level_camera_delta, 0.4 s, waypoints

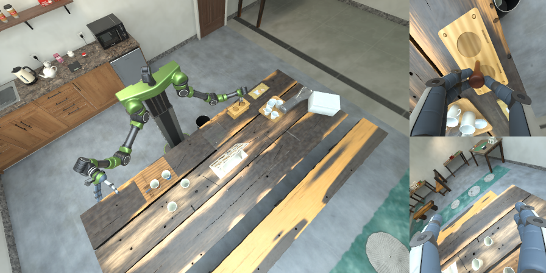R -643 1025 156, 37 51 -77, -91 37 -20, 126, tips 0 -75 146, 12 74 147, -12 74 147. L 320 1630 1320, 1 100 -1, -11 1 99, 17, tips 0 17 144, 12 -17 146, -12 -17 146. Base. Camera 1850, -6 89 46, 100 6 0

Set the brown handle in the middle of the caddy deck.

R500500500500500500500t500500500i500500500m500500500 L500511500500500500485t500480492i500519492m500519492 B500500500
